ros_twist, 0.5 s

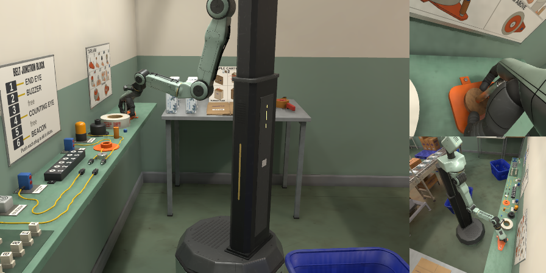R 630 109 10, 2 7 -100, 97 -24 0, 32, tips 21 22 131, 21 91 133, 8 54 76, -13 52 67. Base. Camera -999 1673 533, 55 -79 -28, -82 -57 1

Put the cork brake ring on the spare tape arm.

twist: {linear: {x: -0.002, y: -0.001, z: 0.042}, angular: {x: 0.00, y: 0.00, z: 0.00}}
gripper: {position: 0.035}
thumb: {thumb_x: -0.003, thumb_y: -0.006, thumb_z: 0.008}
index: {index_x: -0.003, index_y: 0.008, index_z: 0.011}
middle: {middle_x: 0.000, middle_y: 0.000, middle_z: 0.000}
ring: {ring_x: 0.000, ring_y: 0.000, ring_z: 0.000}
cmd_vel: {linear: {x: 0.000, y: 0.000}, angular: {z: 0.000}}
